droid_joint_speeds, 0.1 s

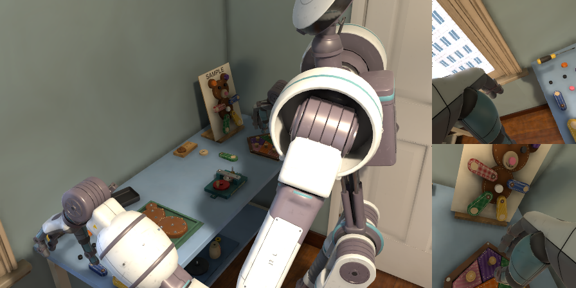R joints -14 34 35 110 23 -70 35, 397 -706 91, 2 1 -100, 67 -74 1, 30, tips 21 33 153, 34 84 155, 9 82 155. L joints 23 31 6 116 31 -91 8, 625 396 240, 0 0 -100, -100 0 0, 119, tips 21 13 152, 30 -130 154, 6 -130 154. Torso joints 553. Base. Camera -65 1046 1045, 32 -81 -50, -94 -34 -4

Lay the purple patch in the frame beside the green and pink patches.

[-0.47, -0.20, 0.44, 0.54, 0.16, -0.16, -0.08, 0.78, 0.000, -0.015, 0.005, 0.000, 0.000, 0.000, 0.000, 0.009, 0.007, 0.00, 0.00, 0.00, 0.00, 0.00, 0.00, 0.00, 0.00, 0.000, 0.000, 0.000, 0.000, 0.000, 0.000, 0.000, 0.000, 0.000, 0.000, 0.000, 0.000, 0.00]
